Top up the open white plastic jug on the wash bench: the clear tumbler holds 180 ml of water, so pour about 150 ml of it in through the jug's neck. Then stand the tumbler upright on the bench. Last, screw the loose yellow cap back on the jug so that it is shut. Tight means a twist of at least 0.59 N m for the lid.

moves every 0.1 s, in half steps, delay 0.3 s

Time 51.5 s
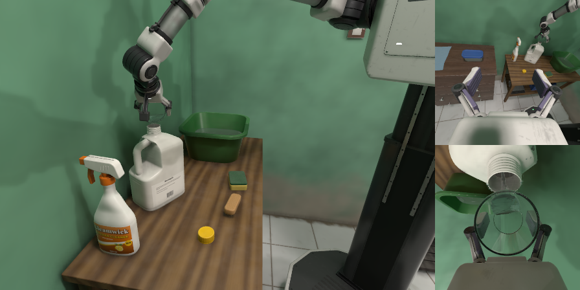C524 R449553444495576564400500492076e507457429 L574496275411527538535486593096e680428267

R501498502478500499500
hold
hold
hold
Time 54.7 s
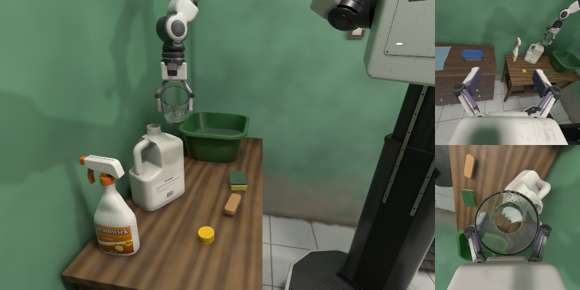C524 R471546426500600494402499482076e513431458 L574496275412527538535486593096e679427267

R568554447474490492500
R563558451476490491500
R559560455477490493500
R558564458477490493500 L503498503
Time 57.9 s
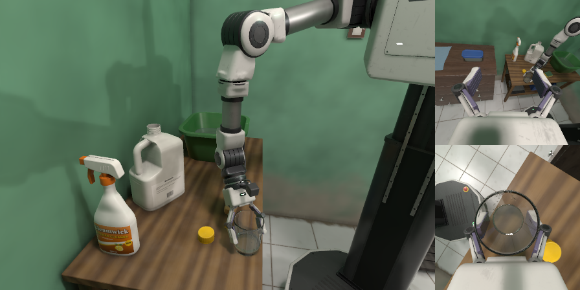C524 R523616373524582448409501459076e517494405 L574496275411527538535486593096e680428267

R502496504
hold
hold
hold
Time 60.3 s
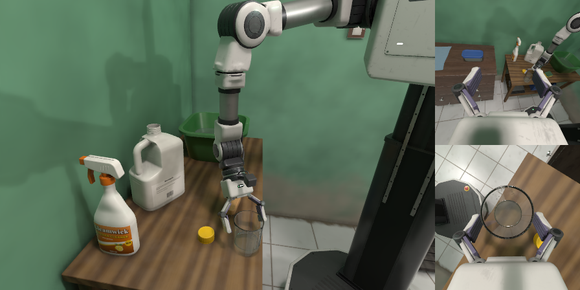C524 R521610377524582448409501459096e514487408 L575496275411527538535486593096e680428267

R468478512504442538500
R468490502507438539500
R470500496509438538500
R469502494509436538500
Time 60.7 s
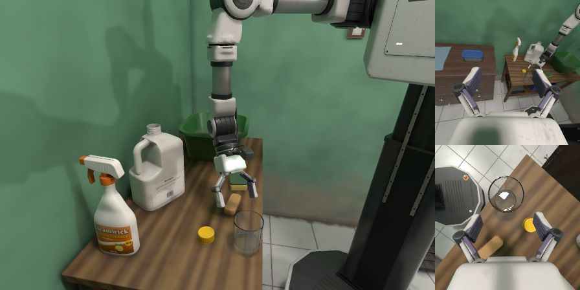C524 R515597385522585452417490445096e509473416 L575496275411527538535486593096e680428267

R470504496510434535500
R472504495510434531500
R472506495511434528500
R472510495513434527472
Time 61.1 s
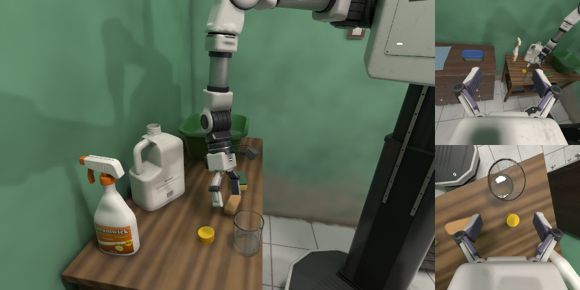C524 R508597385516592466456476414096e511469411 L574496275411527538535486593096e680428267

R473514495514432525500
R475516494514432522500
R479518497517432518500
R482522499518434516500
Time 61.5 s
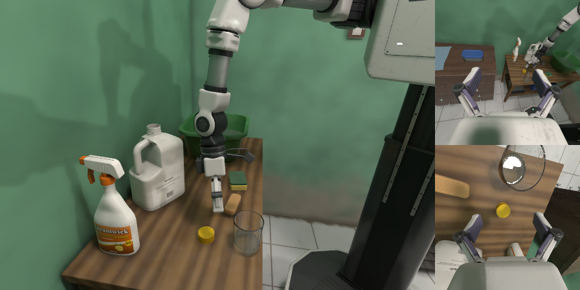C524 R501598383510597480508479403093e514469406 L575496275411527538535486593096e680428267

R485530500515446513500
R489536501510462508500
R495530503506480504500
R499518503
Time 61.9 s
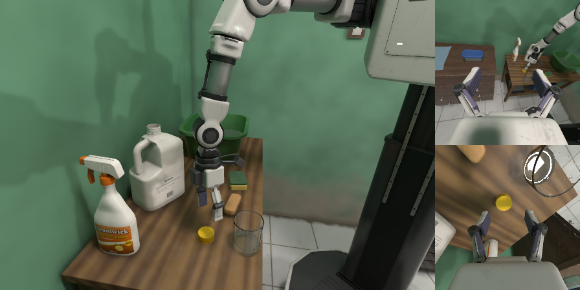C524 R496603382503600494557494418068e517474400 L575496275411527538535486593096e680428267

R502508504
hold
hold
R499508503
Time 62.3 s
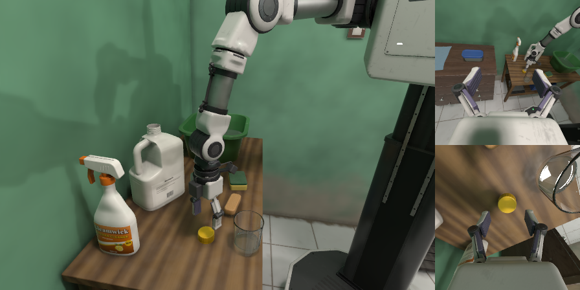C524 R494609381500600500571500429068e519481398 L574496275411527538535486593096e680428267

R499520503
R502532504
R502542504
R502544504
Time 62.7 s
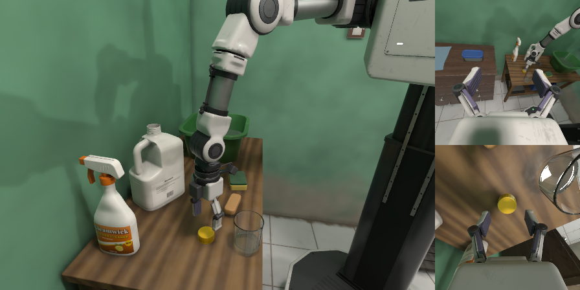C524 R494610381500600500571500429068e519482399 L575496275411527538535486593096e680428267

R499538503
R501528502
R501520502
hold
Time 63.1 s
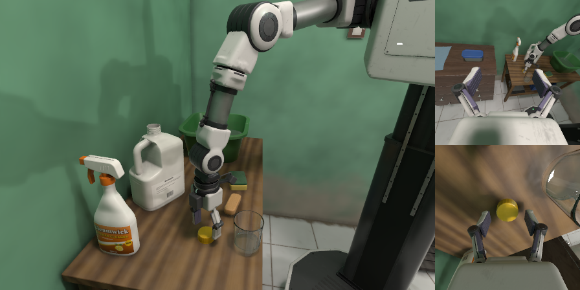C524 R494618382500600500570500429068e520491399 L574496275411527538535486593096e680428267

hold
hold
R502500504498500501460
R502500504498500501460
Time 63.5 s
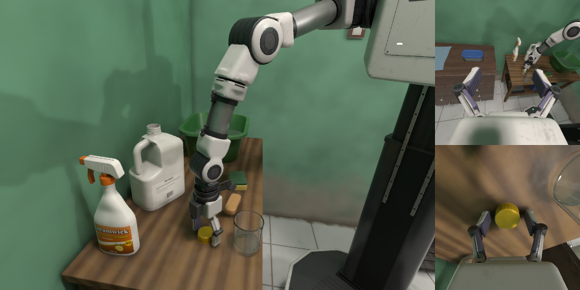C524 R494623381500600500570500429068e521497400 L575496275411527538535486593096e680428267

R501498502500500500460
R501498502500500500460
R501500502500500500490
R501498502500500500490
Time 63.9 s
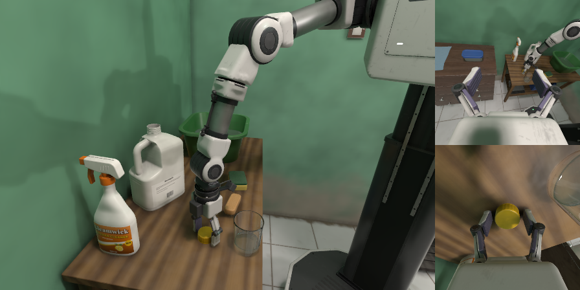C524 R494623382500600499570500429052e521497400 L575496275411527538535486593096e680428267

R501498502500500500490
hold
hold
hold
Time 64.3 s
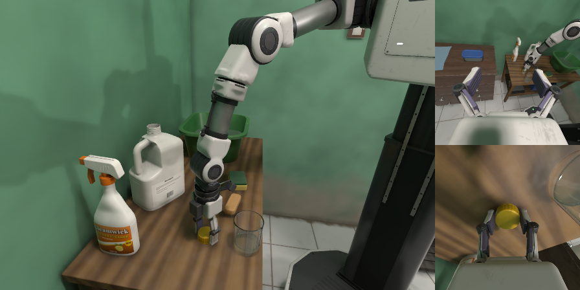C524 R494623381500600500570500429047e521497400 L575496275411527538535486593096e680428267

hold
hold
R499490503
R500480504
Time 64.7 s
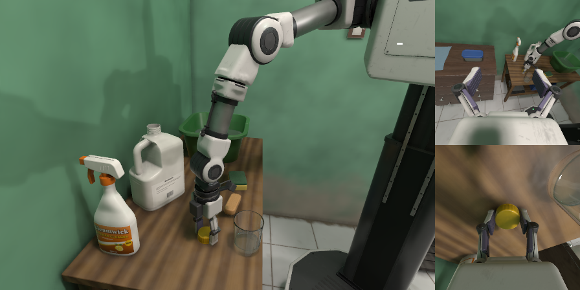C524 R494623381500600500570500429047e521497400 L575496275411527538535486593096e680428267

R500464504500498500500
R499448507500494500500
R489424514500478500500
R482408524502460499500
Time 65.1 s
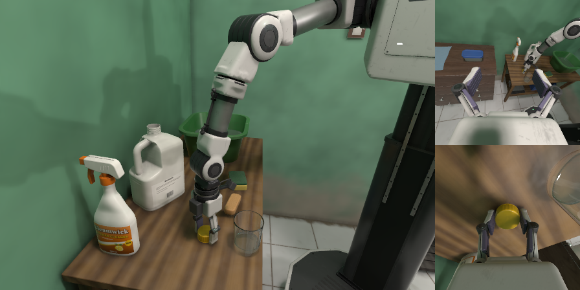C524 R494621382499600500570500429047e521495400 L574496275411527538535486593096e680428267

R474404534502444499500
R466408542502432499500
R463414548502428499500
R458416552502428499500
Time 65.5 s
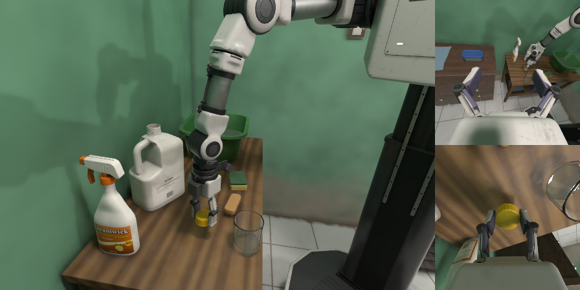C524 R492607384499600499581501441047e517479401 L575496275411527538535486593096e680428267

R454418554502426499500
R453418557502426499500
R455420556502426499500
R455420556502426499500
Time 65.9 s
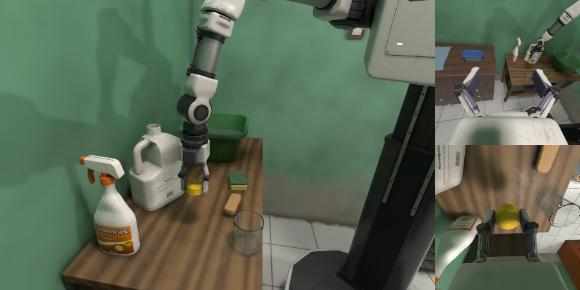C524 R484588393499600499599501488047e512461410 L575496275411527538535486593096e680428267

R453420557503426501500
R453422557503428501500
R451426560503428501500
R448434564503430501500
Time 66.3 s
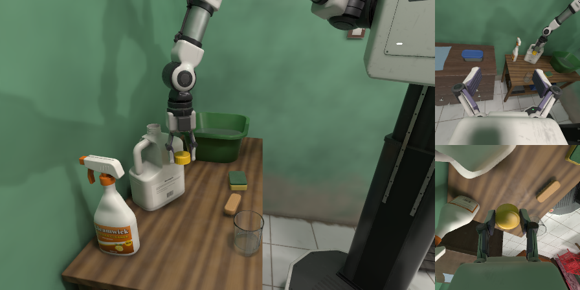C524 R475571405500600499591501541047e509448425 L575496275411527538535486593096e680428267

R450452563502442499500
R452470559502458499500
R459488550503474501500
R469500538503486501500
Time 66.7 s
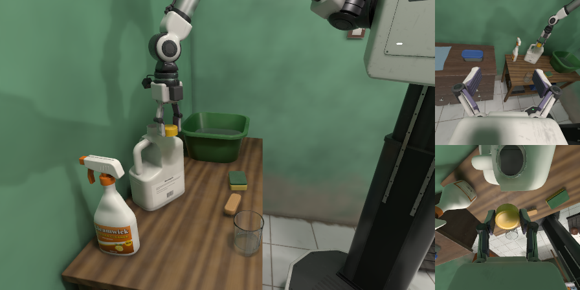C524 R464556417500600499558501581047e509440440 L575496275411527538535486593096e680428267

R481506526501494502500
R490504516
hold
hold
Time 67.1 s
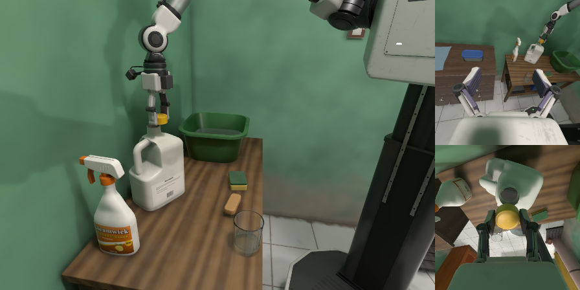C524 R456552427500600500539500592047e508442448 L574496275411527538535486593096e680428267

hold
hold
hold
R503500501
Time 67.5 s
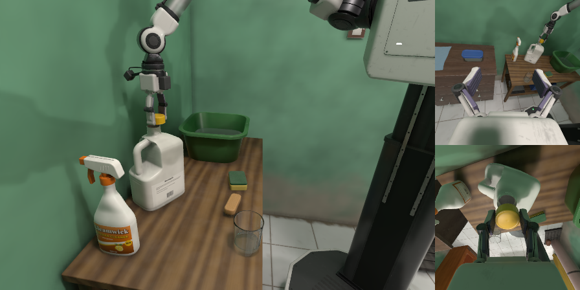C524 R454553429500600500538500592047e507443449 L574496275411527538535486593096e680428267

hold
hold
hold
R501498502
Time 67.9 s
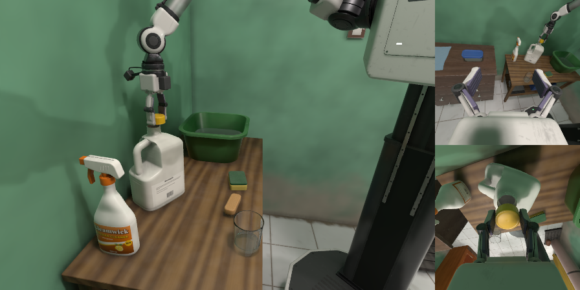C524 R454553429500600500538500592047e507443449 L574496275411527538535486593096e680428267

R497500503
R495504504
R493504503
R493504503500498500500
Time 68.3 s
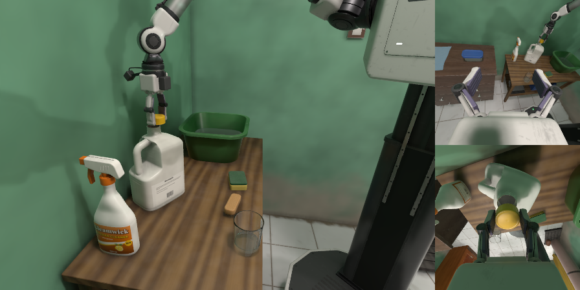C524 R454553429500600500538500592047e507443449 L574496275411527538535486593096e680428267

R494504505
R494504505
R495504504
R497506503
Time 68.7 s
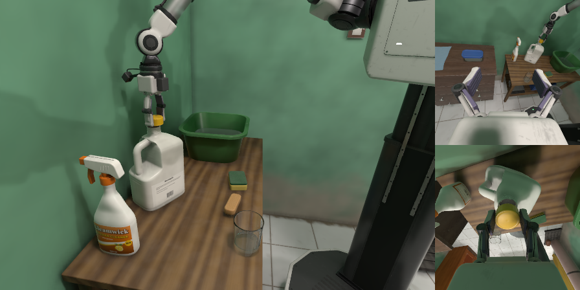C524 R452554429500600500538500593047e507445448 L574496275411527538535486593096e680428267

R499508503
R501510502
R503510501
R503510501
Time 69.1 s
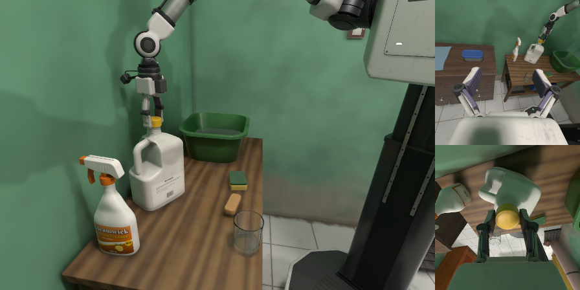C524 R451556430500600500538500593047e506447448 L574496275411527538535486593096e680428267

R503508501
R503508501
R503508501
R503508501
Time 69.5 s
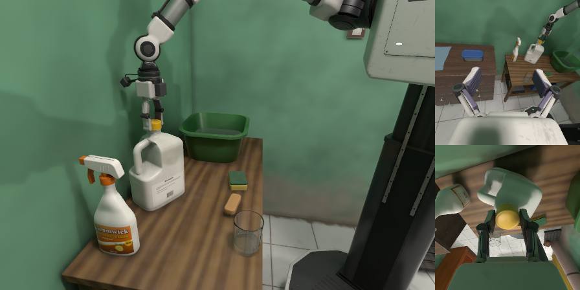C524 R451558430500600500537500593047e506449447 L574496275411527538535486593096e680428267

R501510502
R503498501
hold
hold
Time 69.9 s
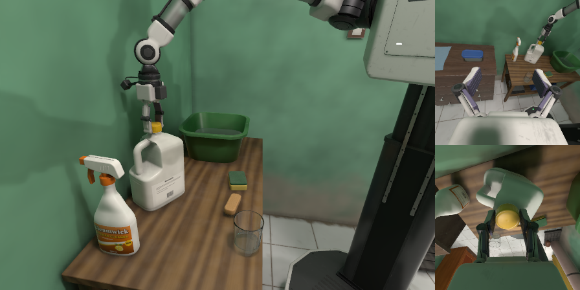C524 R451560430500600500537500593047e505451446 L574496275411527538535486593096e680428267

hold
hold
hold
R503500501498506501500
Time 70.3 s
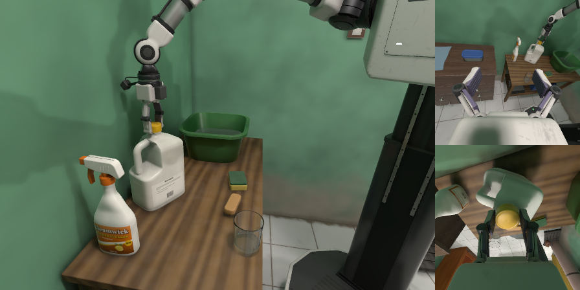C524 R451560430500600500537499593047e505451446 L574496275411527538535486593096e680428267

R503504501498526501500
R503510501498550501500
R503516501499572503500
R503518501499588503500
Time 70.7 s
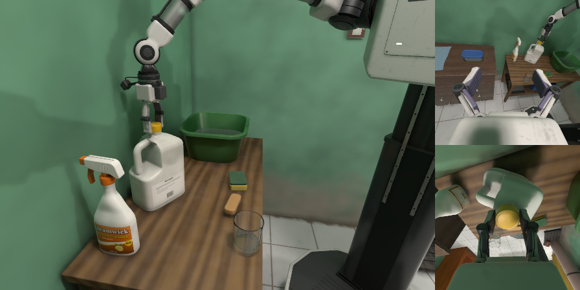C524 R451560430501600501539499592047e505451446 L574496275411527538535486593096e680428267

R503522501498602501500
R503522501498612501500
R503524501498616501500
R503524501498614501500
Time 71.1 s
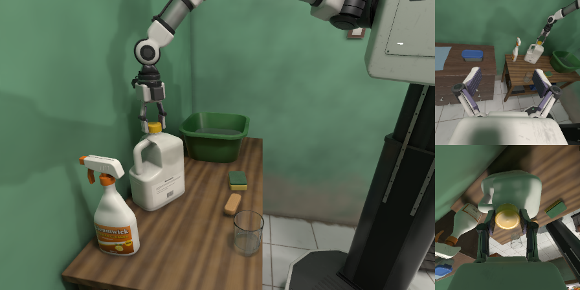C524 R451560430500600501577499563047e505452446 L575496275411527538535486593096e679428267

R503526501500614500500
R501524502500616500500
R501524502500614500500
R501524502500616500500
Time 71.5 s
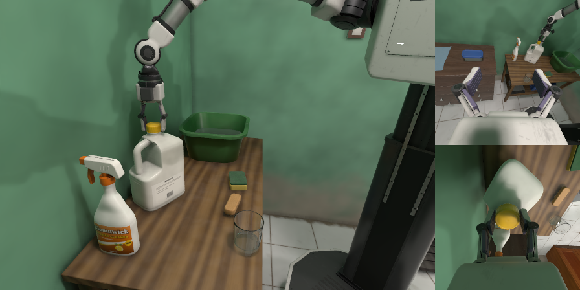C524 R451561430500600500599500486047e505452446 L575496275411527538535486593096e679427267

R503524501500616500500
R503526501500614500500
R501524502500614500500
R501526502500614500500
